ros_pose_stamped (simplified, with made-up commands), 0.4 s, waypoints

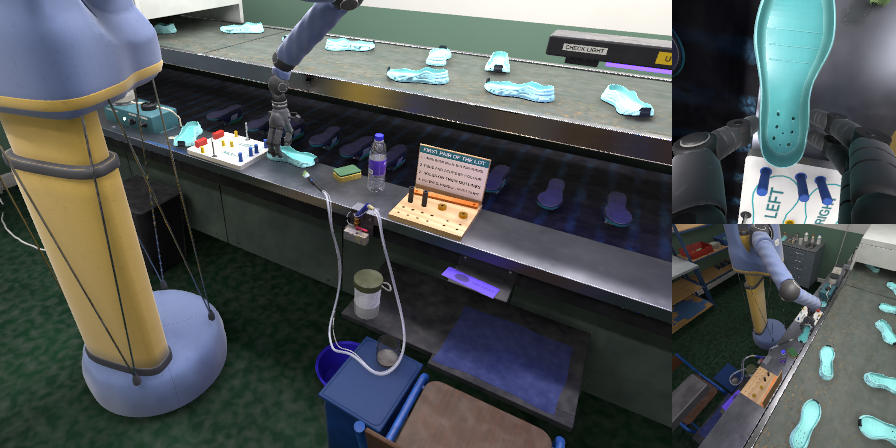R 573 -362 793, 0 0 -100, -99 11 0, 62, tips 0 -43 176, 15 41 178, -15 43 178. Base. Camera -1011 -1080 1562, 80 24 -55, 30 -96 1
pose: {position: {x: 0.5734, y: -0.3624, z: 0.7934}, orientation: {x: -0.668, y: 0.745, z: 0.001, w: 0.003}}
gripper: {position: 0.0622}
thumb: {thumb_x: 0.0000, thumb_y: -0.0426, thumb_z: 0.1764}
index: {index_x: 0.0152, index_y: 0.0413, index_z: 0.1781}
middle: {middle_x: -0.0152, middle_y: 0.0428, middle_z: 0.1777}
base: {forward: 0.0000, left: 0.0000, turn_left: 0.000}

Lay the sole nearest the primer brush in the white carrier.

pose: {position: {x: 0.5742, y: -0.3605, z: 0.8494}, orientation: {x: -0.667, y: 0.745, z: 0.001, w: 0.003}}
gripper: {position: 0.0447}
thumb: {thumb_x: 0.0000, thumb_y: -0.0345, thumb_z: 0.1748}
index: {index_x: 0.0152, index_y: 0.0349, index_z: 0.1771}
middle: {middle_x: -0.0152, middle_y: 0.0353, middle_z: 0.1767}
